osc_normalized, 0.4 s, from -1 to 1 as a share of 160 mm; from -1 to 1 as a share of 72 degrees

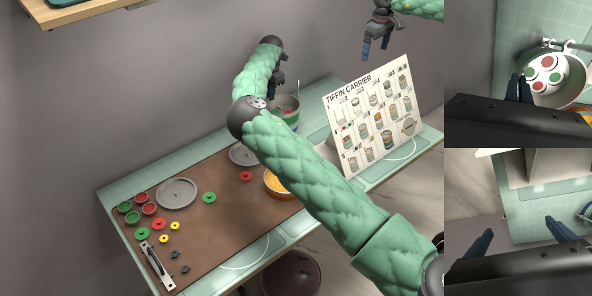R 732 -520 241, 0 0 -100, 1 100 0, 110. L 929 -166 114, -1 0 -100, -99 10 1, 5. Base. Camera 65 690 946, 61 -42 -67, -62 -78 -8

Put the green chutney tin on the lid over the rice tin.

[0.000, 0.000, 0.000, 0.000, 0.000, 0.000, -1.00, 0.000, -0.001, 0.006, 0.001, -0.004, -0.002, 0.64, 0.000, 0.000, 0.000]
